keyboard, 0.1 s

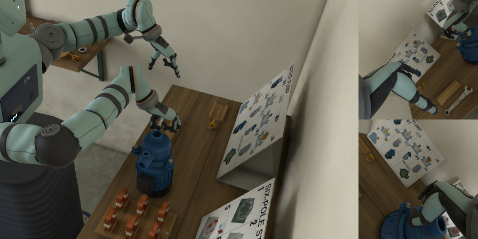R 14 746 774, -1 100 -1, 98 0 -19, 15, tips 14 19 91, 14 56 91, 5 36 62. L 3 670 979, 0 100 0, -93 0 36, 60, tips 13 11 103, 12 -89 104, 5 -36 62. Base. Camera 938, 5 67 74, 100 -8 0

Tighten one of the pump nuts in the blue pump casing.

R> f3 x1 thumb 1 2 0 index 0 1 1 middle 0 0 1 L> x1
